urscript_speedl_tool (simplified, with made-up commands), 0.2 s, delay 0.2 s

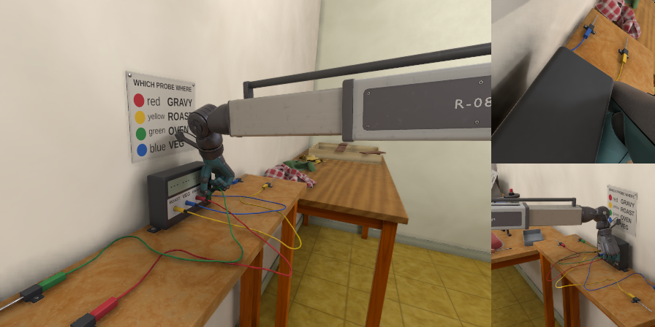R -99 256 683, -21 96 -19, 48 27 83, 0, tips 16 38 105, 19 56 104, 7 32 70, -8 29 65, -17 31 57. Base. Camera 293, 1 22 98, 100 -3 0

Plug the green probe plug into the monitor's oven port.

speedl(in_tool([-0.009, 0.000, -0.002, 0.00, 0.00, 0.00]), a=5)
rq_move(254)
set_thumb([0.000, 0.000, 0.000])
set_index([0.000, 0.000, 0.000])
set_middle([0.000, 0.000, 0.000])
set_ring([0.000, 0.000, 0.000])
set_little([0.000, 0.000, 0.000])
set_base([0.000, 0.000, 0.00])
